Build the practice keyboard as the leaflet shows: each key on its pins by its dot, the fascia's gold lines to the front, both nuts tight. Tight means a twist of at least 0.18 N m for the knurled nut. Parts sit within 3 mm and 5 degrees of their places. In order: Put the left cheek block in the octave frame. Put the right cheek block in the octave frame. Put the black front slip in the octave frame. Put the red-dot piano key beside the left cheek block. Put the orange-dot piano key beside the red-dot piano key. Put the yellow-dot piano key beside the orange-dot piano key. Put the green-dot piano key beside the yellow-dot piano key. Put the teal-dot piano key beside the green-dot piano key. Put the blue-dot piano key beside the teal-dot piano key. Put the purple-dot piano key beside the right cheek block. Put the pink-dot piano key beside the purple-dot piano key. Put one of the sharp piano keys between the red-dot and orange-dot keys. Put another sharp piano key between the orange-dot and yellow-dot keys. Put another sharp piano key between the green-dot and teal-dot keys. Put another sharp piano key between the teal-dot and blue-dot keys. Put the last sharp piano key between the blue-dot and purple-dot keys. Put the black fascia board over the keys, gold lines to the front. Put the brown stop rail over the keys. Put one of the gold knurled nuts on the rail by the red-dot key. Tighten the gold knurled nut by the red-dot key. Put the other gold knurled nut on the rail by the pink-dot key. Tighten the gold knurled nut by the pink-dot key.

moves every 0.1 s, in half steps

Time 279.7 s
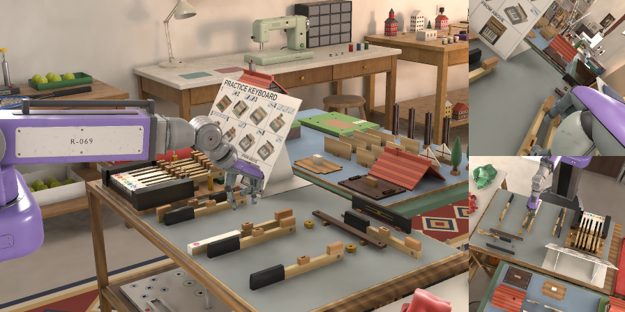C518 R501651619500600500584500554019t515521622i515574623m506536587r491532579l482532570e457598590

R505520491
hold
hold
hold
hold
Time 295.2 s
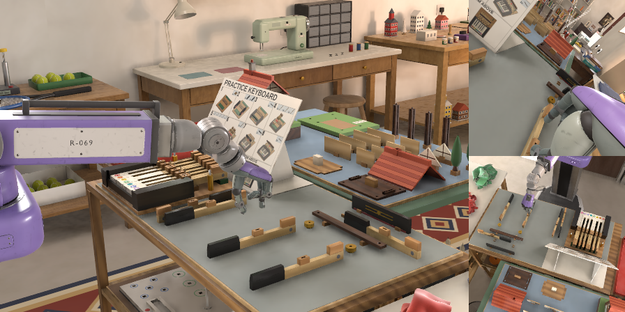C518 R506651610500600500585500553019t515521622i515574623m507536587r492531578l482532570e461597585

R517530470
R504520488
R500506497
hold
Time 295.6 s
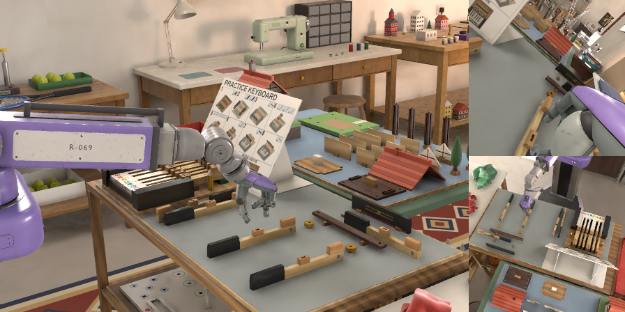C518 R508655608500600500585500553019t515521622i515574623m507536587r492531578l482532570e463601582

hold
hold
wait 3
R500516500
R500536500
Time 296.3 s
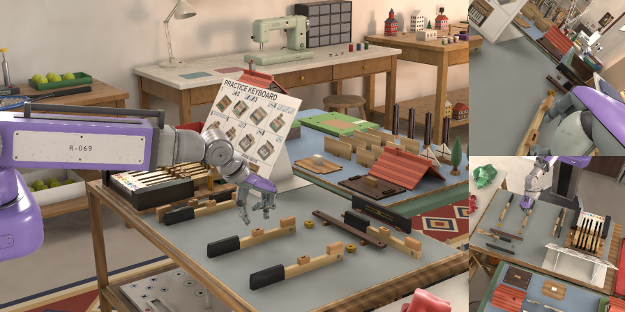C518 R508657608500600500585500553019t515521622i515574623m507536587r492531578l482532570e463602582

R500544500
R500538500
R500522497
hold
